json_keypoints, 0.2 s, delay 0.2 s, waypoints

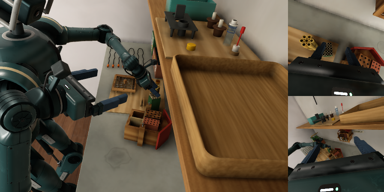R 341 -332 505, 78 62 -13, 61 -79 -7, 110. L 581 133 163, 68 1 -73, 2 -100 0, 64. Base. Camera 352 -792 822, 14 79 -60, 99 -10 11
{"right": {"points": [247.7, -405.7, 520.4, 300.9, -280.5, 509.7, 380.7, -382.7, 500.7]}, "left": {"points": [499.5, 131.5, 251.1, 581.6, 90.7, 163.0, 580.3, 175.1, 163.1]}, "base": [0.0, 0.0, 0.000]}

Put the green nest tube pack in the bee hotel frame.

{"right": {"points": [247.8, -405.8, 520.3, 300.9, -280.6, 509.6, 380.8, -382.8, 500.6]}, "left": {"points": [505.1, 136.5, 250.7, 593.0, 113.5, 161.7, 573.6, 195.7, 161.4]}, "base": [0.2, -0.2, 0.000]}
